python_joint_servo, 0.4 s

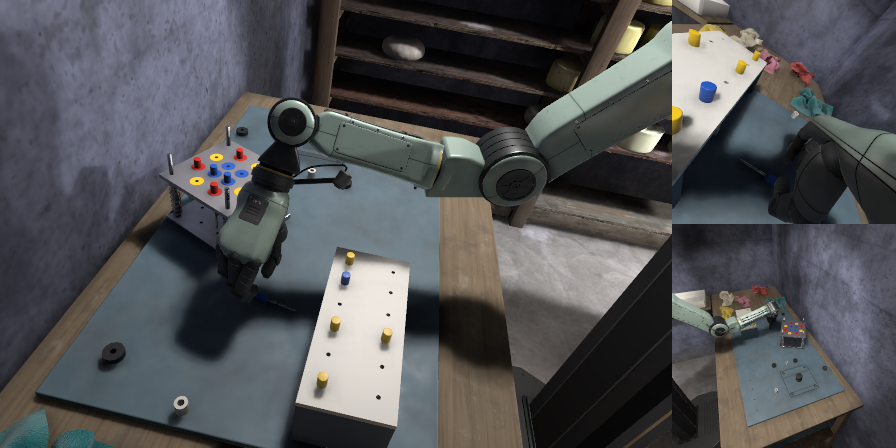R joints -7 34 67 34 -86 -66, 688 201 929, 0 0 -100, 25 97 0, 12, tips 22 35 129, 24 78 130, 8 52 90, -13 49 79. Torso joints 732. Base. Camera 547 664 1493, 5 -75 -66, -98 -17 12
arm.servo_j([-0.130, 0.596, 1.163, 0.593, -1.504, -1.152])
arm.gripper.move(0.012)
arm.move_thumb(0.022, 0.035, 0.129)
arm.move_index(0.024, 0.078, 0.130)
arm.move_middle(0.008, 0.052, 0.090)
arm.move_ring(-0.013, 0.049, 0.079)
torso.move(0.732)
base.move(0.000, 0.000, 0.000)

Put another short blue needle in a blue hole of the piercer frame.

arm.servo_j([-0.128, 0.599, 1.064, 0.602, -1.433, -1.221])
arm.move_thumb(0.022, 0.034, 0.129)
arm.move_ring(-0.013, 0.048, 0.079)
